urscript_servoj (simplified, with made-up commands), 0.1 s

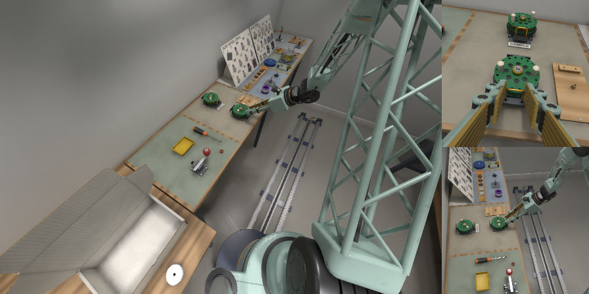R joints 9 47 117 91 45 23, 811 120 80, 32 66 -68, 90 -43 0, 35. Torso joints 166. Base. Camera 52 219 725, 57 7 -82, 12 -99 0
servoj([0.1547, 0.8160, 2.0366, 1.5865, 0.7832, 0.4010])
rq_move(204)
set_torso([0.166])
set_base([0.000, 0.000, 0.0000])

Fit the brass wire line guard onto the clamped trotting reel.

servoj([0.1580, 0.8223, 2.0392, 1.6004, 0.7899, 0.3919])
rq_move(226)
set_base([0.000, 0.000, 0.0003])
